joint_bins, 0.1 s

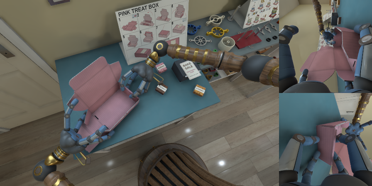R joints 63 44 -94 78 106 -68 -47, 631 -132 41, -4 86 -51, 67 41 62, 64, tips 0 -42 179, 42 0 179, -1 41 178, -42 0 179. L joints 33 12 -24 74 97 -96 -51, 619 88 120, 7 -100 5, -70 -8 -71, 195, tips 0 121 170, 117 0 172, 0 -117 172, -117 0 172. Torso joints 462. Base. Camera 388 53 763, 26 -28 -93, -71 -71 2

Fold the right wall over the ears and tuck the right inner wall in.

128 128 128 128 128 128 128 82 128 128 128 128 128 128 128 128 128 128 128 128 128 128 128 128 128 128 128 252 128 126 129 125 128 129 128 131 129 130 128 129 128 128 128 128
